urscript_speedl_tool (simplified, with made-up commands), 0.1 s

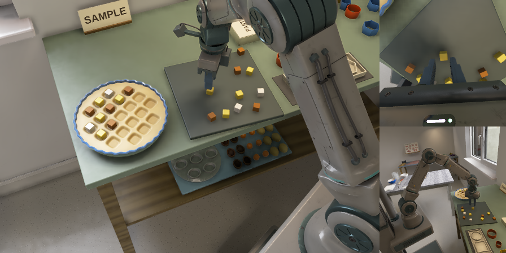R 60 763 704, 0 100 0, 28 0 96, 27. Camera 829, 0 81 58, 100 -1 0

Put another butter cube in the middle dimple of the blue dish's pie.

speedl(in_tool([0.000, 0.000, 0.000, 0.02, 0.01, -0.02]), a=5)
rq_move(192)
